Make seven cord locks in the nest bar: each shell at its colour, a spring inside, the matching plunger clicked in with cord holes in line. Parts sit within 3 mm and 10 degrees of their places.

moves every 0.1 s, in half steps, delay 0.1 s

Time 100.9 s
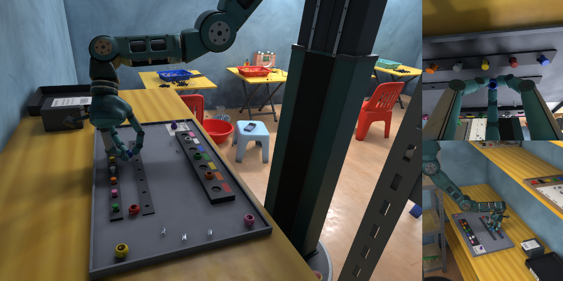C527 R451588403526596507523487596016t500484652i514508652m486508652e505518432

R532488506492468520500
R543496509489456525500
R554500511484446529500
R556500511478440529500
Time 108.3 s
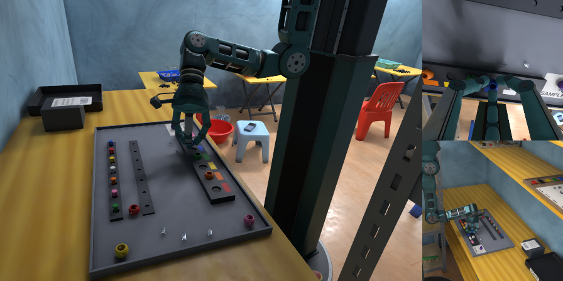C527 R491585415499600500497500600016t500485652i514508652m485509652e555534444

R505500503502496499500
hold
R500500500499500498500
hold
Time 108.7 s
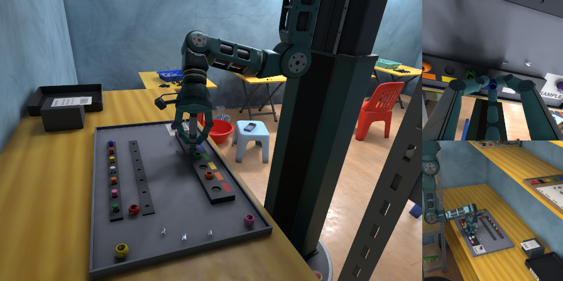C527 R491585415500600500495500600016t500485652i514508652m485509652e555534444

hold
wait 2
R500502500
R500504500
R500510500
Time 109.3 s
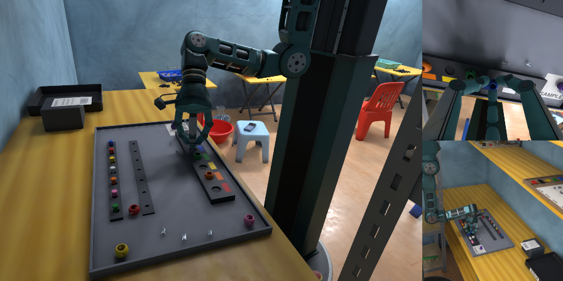C527 R491586415500600500496500600016t500485652i514508652m485509652e555534444

R500514500
R500512500
R500508500t500509496i488494494m512493494
Rt500503499i496498498m504498498
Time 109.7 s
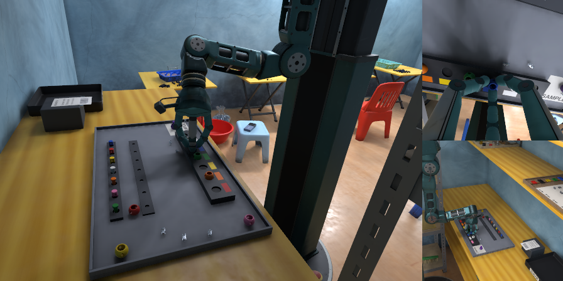C527 R491588415500600500496500600016t500484652i514508652m485509652e555534444

Rt500499500i501500500m499500500
Rt500499500m499501500
Rt500498500i501501500m499501500
Rt500498500i502501500m498501500
